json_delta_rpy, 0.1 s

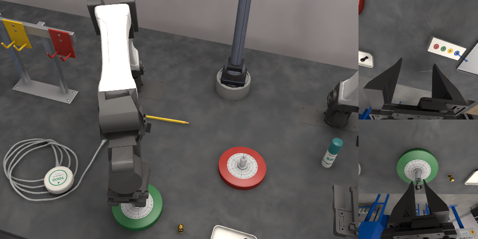R 434 -166 73, 22 4 -97, -18 98 0, 25. L 397 295 111, -3 -3 -100, 0 100 -3, 75. Camera 814 34 827, -62 -15 -77, -22 97 -2

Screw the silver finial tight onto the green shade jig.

{"right": {"position": {"x": 0.5, "y": -1.1, "z": -0.1}, "rotation": {"roll": 0.1, "pitch": -0.1, "yaw": 13.0}}}
